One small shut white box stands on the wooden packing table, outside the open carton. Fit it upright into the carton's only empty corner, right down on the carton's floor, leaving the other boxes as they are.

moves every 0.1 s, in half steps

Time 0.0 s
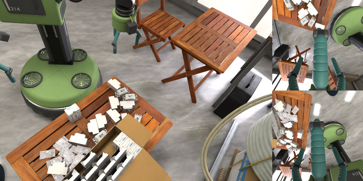C555 R404625334500600500400500495102e349580375 L501630391500600500400500495102e519583458

hold
R500506500 L500506500
R500520500e500518500 L500520500e500518500
R500538500e500538500 L500538500e500538500
R500556500e500554500 L500554500e500554500
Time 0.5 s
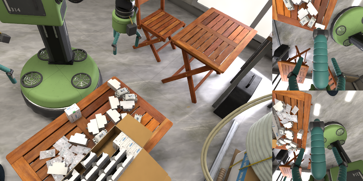C555 R404628334500600500400500495102e349582375 L501632391500600500400500495102e519585458

R500560500e500560500 L500560500e500560500
R500556500e500558500 L500556500e500558500
R500542500e501546502 L500542500e500546500
hold
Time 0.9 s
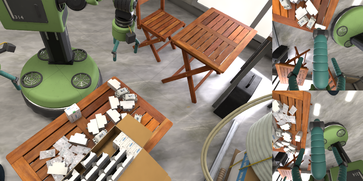C555 R404637334500600500400500495102e349591375 L501641391500600500400500495102e519594458

hold
hold
hold
L494502491499504498500
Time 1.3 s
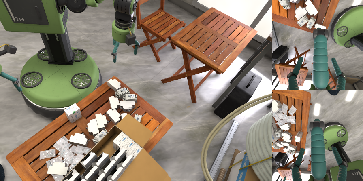C555 R405638334500600500400500495102e349593375 L501642391500600500400500495102e519595458

L485504481501508496500
L467506461500518492500
L449510443501526487495
L432512423497534482500
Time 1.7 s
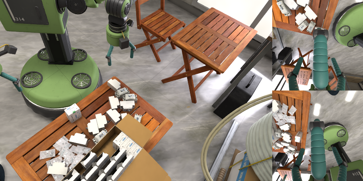C555 R405638334500600500400500495102e349593375 L496643385505600500400505505099e518593452

L420514410497540480493
L411518402494546479500
L406522397494548479500
L405526395492548479497
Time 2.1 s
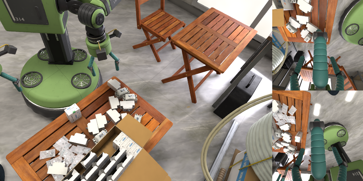C555 R405638334500600500400500495102e349593375 L483646370517598496405517527093e509579435

L405528395490548480495e428468381
L406534397488548480500e445502380
L408540398487550481500e455530382
R500500500 L411552402487548481500e465550385
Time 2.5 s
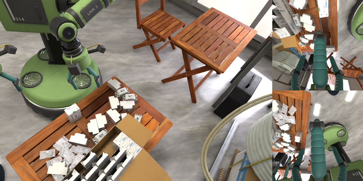C555 R404638334500600500400500495102e349593375 L471650356525596487416528547090e498576416

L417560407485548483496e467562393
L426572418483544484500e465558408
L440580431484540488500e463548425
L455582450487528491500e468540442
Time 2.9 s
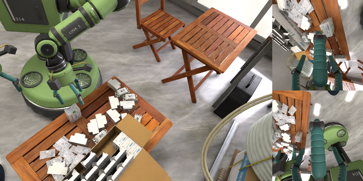C555 R404638334500600500400500495102e349593375 L458662342529592473434540564086e492585400

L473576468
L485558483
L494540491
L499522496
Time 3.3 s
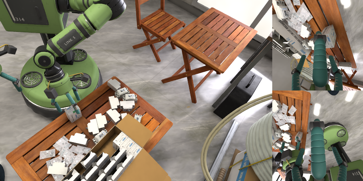C555 R404638334500600500400500495102e349593375 L455672339529591469438542566086e489589395

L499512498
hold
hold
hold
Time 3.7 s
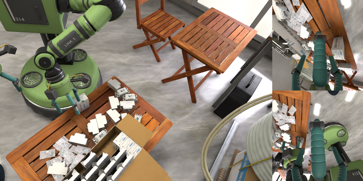C555 R404638334500600500400500495102e349593375 L455673339529591469438542566086e489590394

hold
hold
L504500507500502500500
L509500518
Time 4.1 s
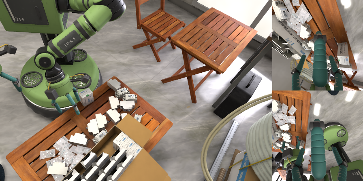C555 R404638334500600500400500495102e349593375 L455673339529591469438542566086e489590394

L521500540500506500500
L530500556500506500500
L532500564500508500500
L528500559502506499500
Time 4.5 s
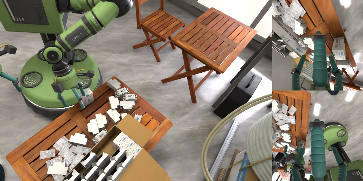C555 R404638334500600500400500495102e349593375 L459673347527591468441543568086e494589399

L522500544
L516500529502504499500
L509500516
L505500511
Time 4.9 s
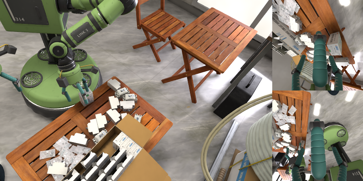C555 R404638334500600500400500495102e349593375 L462673352527591468442542570086e499589404

hold
hold
hold
hold
L503500503
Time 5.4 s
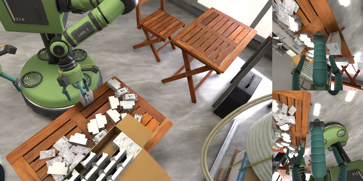C555 R404638334500600500400500495102e349593375 L462673353527591468442542570086e499589404

L505500511
L513500524
L518500535
L521502538
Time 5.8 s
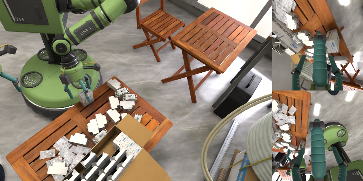C555 R404638334500600500400500495102e349593375 L464673356527591468442542570086e501589407

L518502537e528512528
L514502527
L509500518499500498500
L505500511
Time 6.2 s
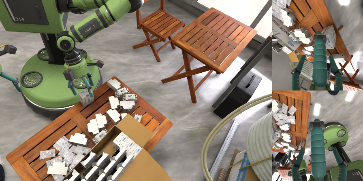C555 R404638334500600500400500495102e349593375 L466673361527591467442542570086e505591410

hold
L501500504500500500500
hold
hold
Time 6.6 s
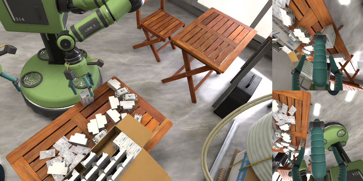C555 R404638334500600500400500495102e349593375 L466673361527590467442543570086e505591411

hold
L499516498
L499530496501502502500
L499538498
L499534498
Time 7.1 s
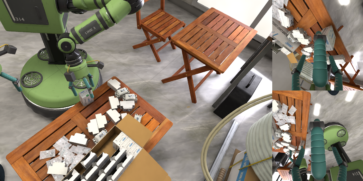C555 R404638334500600500400500495102e349593375 L466675361527591467443542570086e505592409

L500524500
L500518500500500500491
L500512500
L500508500500500500466
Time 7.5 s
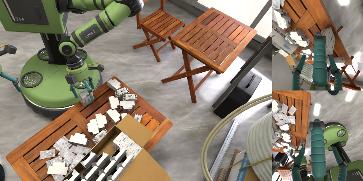C555 R404638334500600500400500495102e349593375 L466679361526591467443542570077e505593408

hold
L500500500
hold
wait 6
L500490500
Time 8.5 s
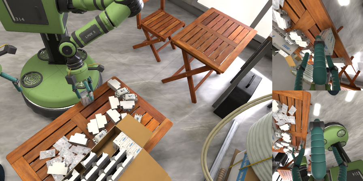C555 R404638334500600500400500495102e349593375 L466680361526591467443542570062e505593408

L500478500
L500456500
L500432500
L501404496500498500500e507466540
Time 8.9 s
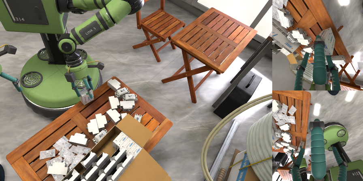C555 R404638334500600500400500495102e349593375 L466675361526591467443542570062e505591410

L507384488500494500500e505462542
L525384462500490500500e501468535
L543402437499488498500e496476518
L560436409499488498500
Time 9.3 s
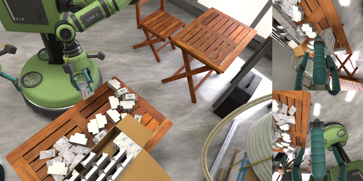C555 R404638334500600500400500495102e349593375 L469657356527591468440542568062e506586416

L572466391499488498500
L578486382499488498500
L581496379498486501500
L581498377498488499500
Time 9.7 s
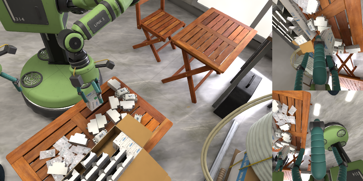C555 R404638334500600500400500495102e349593375 L480653339530591471435541564062e503586411

L581500377498488499500
L576500382498488499500
L572502391498488499500
L558510410
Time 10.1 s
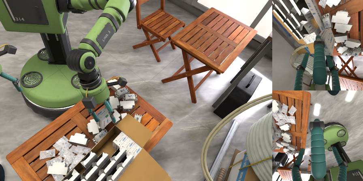C555 R404638334500600500400500495102e349593375 L492653321532591473431541559062e497589401

L547516429498494499500
L529522455
L516522475
hold
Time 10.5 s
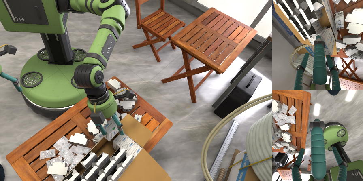C555 R404638333500600500400500495102e349593375 L498656311533591474430542557062e493594395

L503510495
hold
L500504500
hold
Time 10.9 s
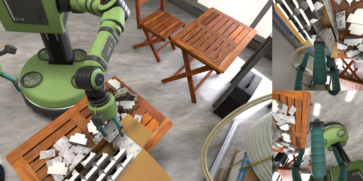C555 R404638334500600500400500495102e349593375 L499657311533591473430543557062e492595394

hold
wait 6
L500502500
L498506501499502502500
L498510501
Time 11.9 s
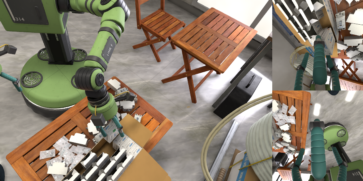C555 R404638334500600500400500495102e349593375 L499657311533591473430542557062e492595394

L498512501
L500512500
L500512500
L500512500
